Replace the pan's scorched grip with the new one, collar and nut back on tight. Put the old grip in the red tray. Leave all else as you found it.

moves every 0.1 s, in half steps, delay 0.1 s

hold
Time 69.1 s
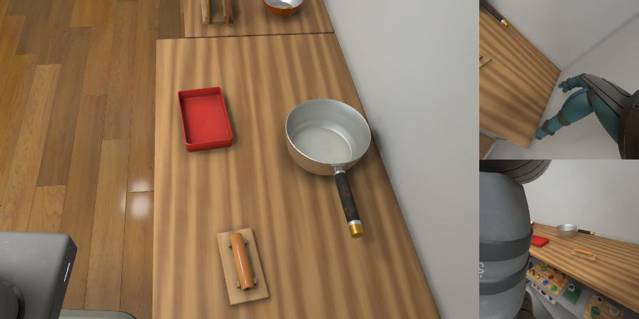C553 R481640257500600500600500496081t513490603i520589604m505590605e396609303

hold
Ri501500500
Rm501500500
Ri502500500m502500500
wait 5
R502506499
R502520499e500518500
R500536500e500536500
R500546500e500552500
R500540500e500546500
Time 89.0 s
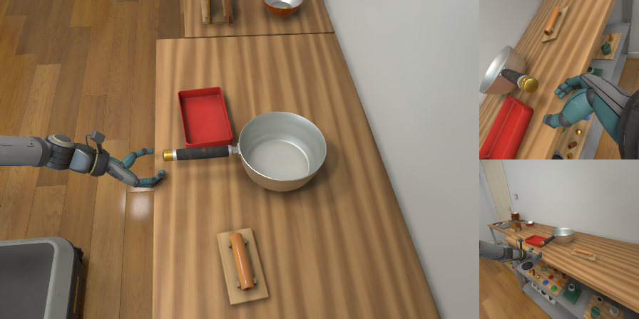C553 R455707401576520562540561432043t513511604i520568605m509566605e357638354

R485488500604558526500m495506500e491558428
R487476491593552521500m496508501e487554435
R490466486579546518500m498506500e483544445
R487464483566538515500m500501500e481536453
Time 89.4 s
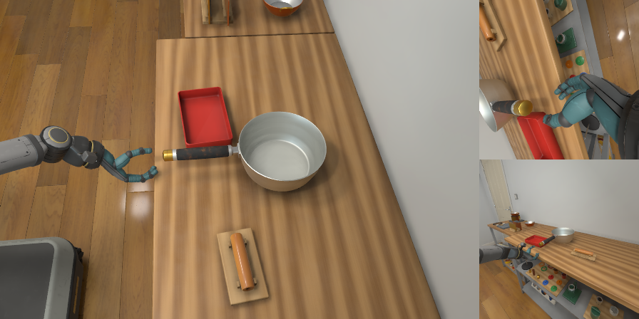C553 R453704399593501536509596475044t513511604i520568605m505567605e356648341

R490468484555530512500m501499500e482530463
R492474486542524509500e484522473
R495480489529516507500e489516482
R498488492516510504500
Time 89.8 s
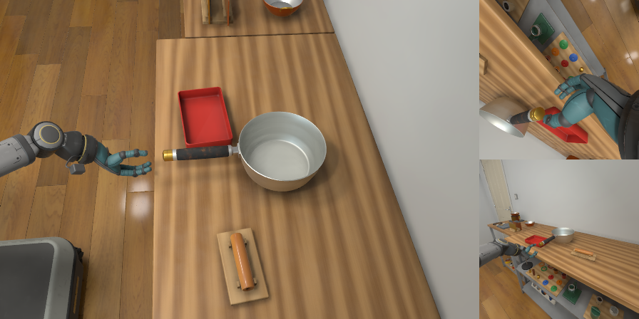C553 R451699396599499516499600510045t513511604i520568605m505568605e352653334

hold
R500498500502502499500
hold
hold
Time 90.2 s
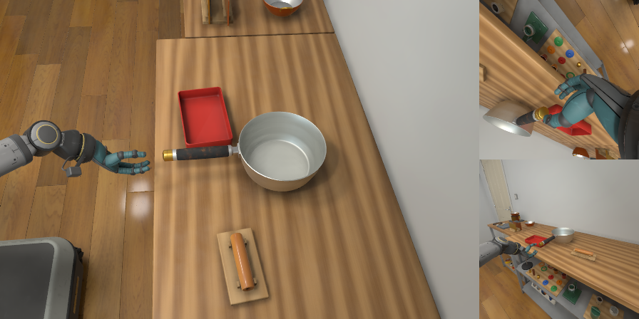C553 R451697395599500511498598517044t513511604i520568605m505568605e352654333

hold
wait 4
R522502511t500504500i500496500m500496500
R541504520t500506500i499497500m500497500
R558504524t500502500m500498500
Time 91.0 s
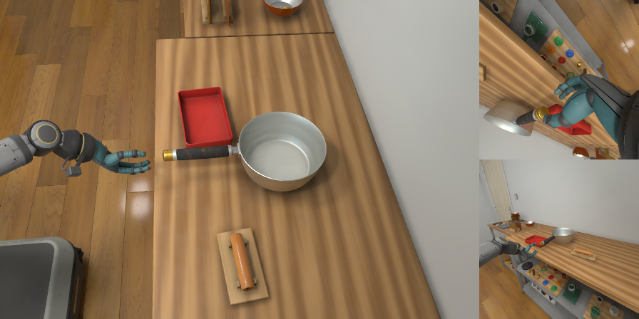C553 R451697395599500511498599517043t513511604i520567605m505567605e352654333

R559502517t500505500i499497500m500497500
R552500509t500499500i500499500m500499500
R541500506t500499500
R525500501t500499500
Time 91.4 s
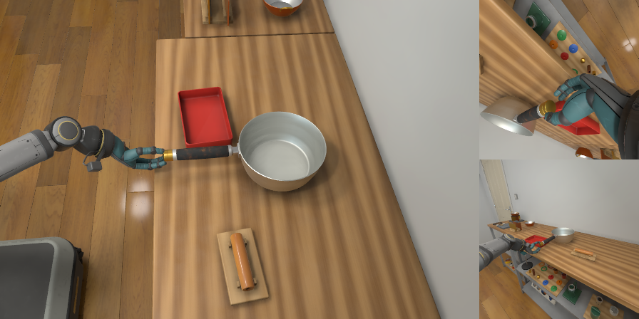C553 R461698399599500511498599517035t513516605i519563605m505563605e359656339

R513500501
hold
hold
hold
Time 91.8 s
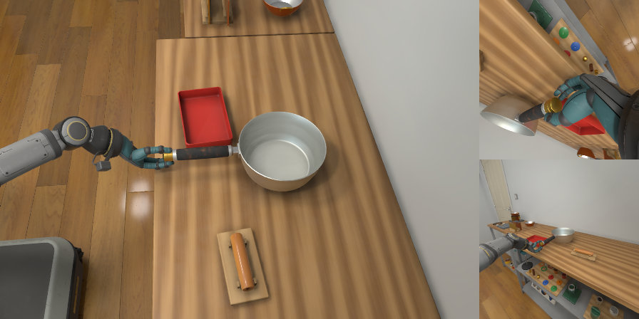C553 R465698399599500511498599517037t513514605i520564605m505564605e361657341

Rt500505500i500495500m500495500
hold
Rt500501500i500495500m500495500
Rt500499500i500495500m500495500
Ri500495500m500495500
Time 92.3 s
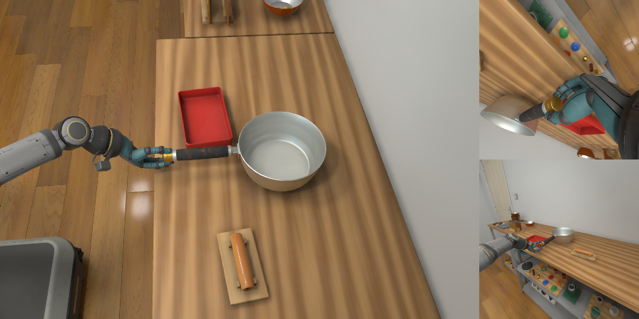C553 R465698399599500511498599517030t513517605i520559605m505559605e361657341

Ri500495500m500495500
Ri500495500m500495500
Ri500495500m500495500
Ri500495500m500495500
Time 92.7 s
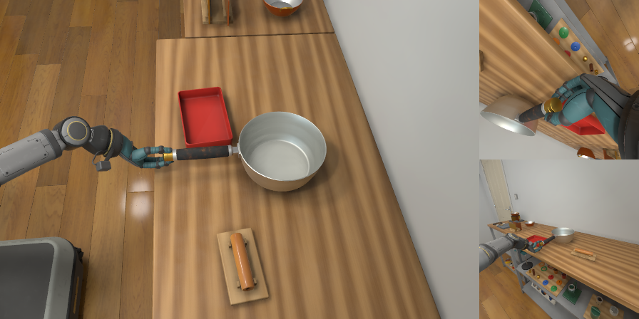C553 R465698399599500511498599517025t512515605i520553605m505553605e361657341

Ri500495500m500495500
Ri500500499m500495500
Rt500504499i500498499m500499499
Rt501511498i499495498m500498498
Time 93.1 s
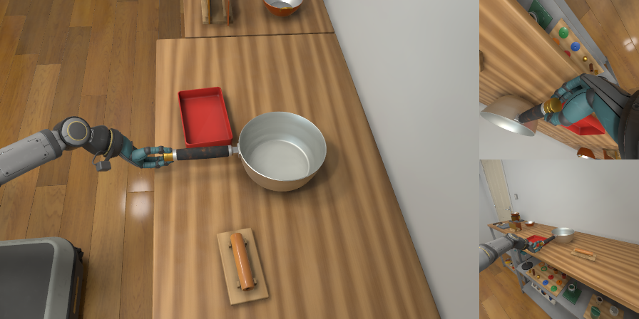C553 R465698399599500511498599517022t513515605i520551605m505548606e361657341

Rt501515497i499492498m500495497
R500498500498498499500
R499498498491500498500t501513498
R499498498483500498500
R500498500475500499500
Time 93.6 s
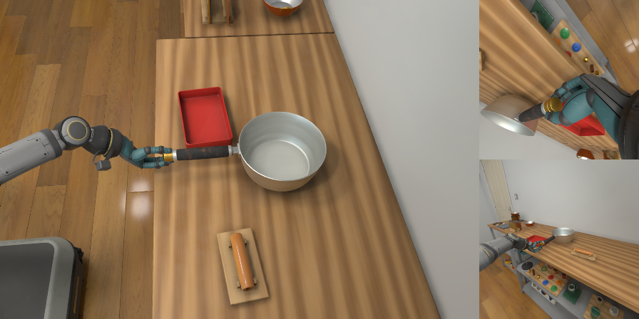C553 R465698399599500511499599514019t513517604i521550606m506548605e361657341

R500500500464500497500
R500500500449500495500e514478536
R499500498431500492500i498491497
R499498498416500489500
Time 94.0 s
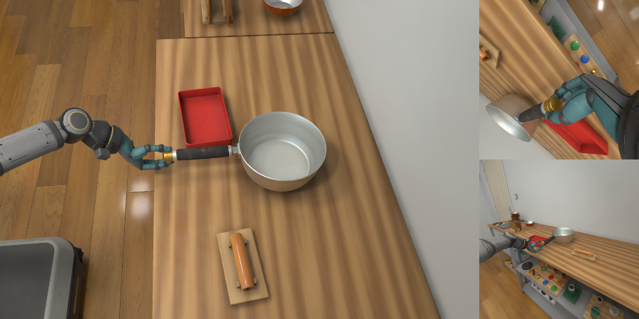C553 R465698399599500511501600490019t513517605i521550606m506548605e363653345

R500498500399500488500t500514497m499494497
R500498500382500486500t500516497i498490497e532484589
R500496500370500486500t501517496i498490496m499493497
R499496498365502485500
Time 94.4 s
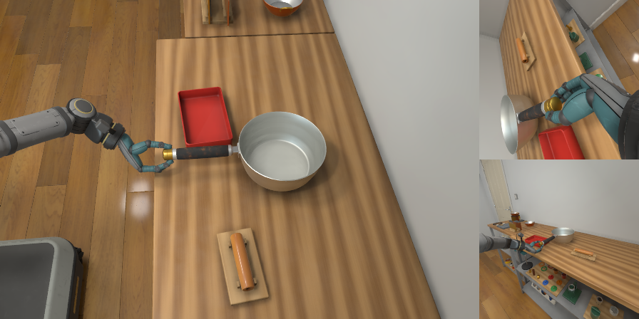C553 R465698399599500512508575434019t513518605i521550606m505548605e367649358

R500496500363502485500i497489496
R500496500363502485500
R500496500363500485500e525534564
R500498500365500485500
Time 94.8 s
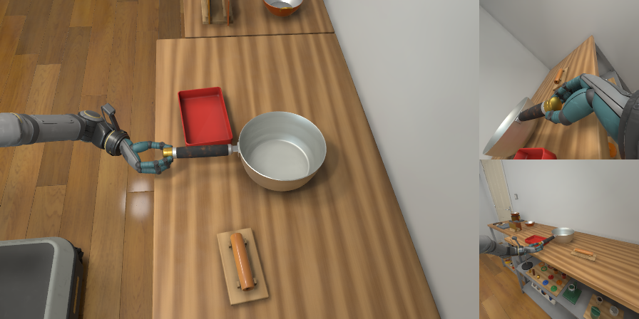C553 R465697399599500511511501401018t513518605i520550606m505547605e372651373

R500500500365500485500
R500502500365500485500
R500500500363500485500
R500502500364500487500
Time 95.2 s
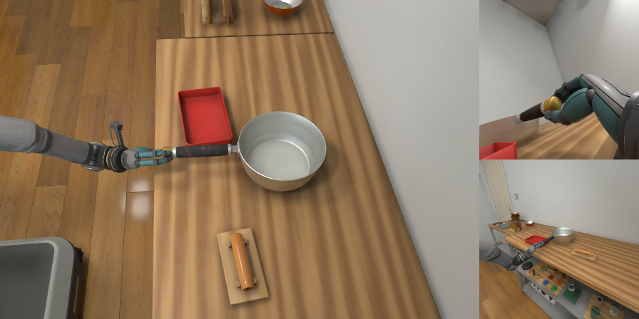C553 R464697399599500511507427432018t514518605i520551606m505547605e375656382

R502502499364500487500
R502502499366500487500t499517496m500495498
R501502498366500487500
R501504498364500487500
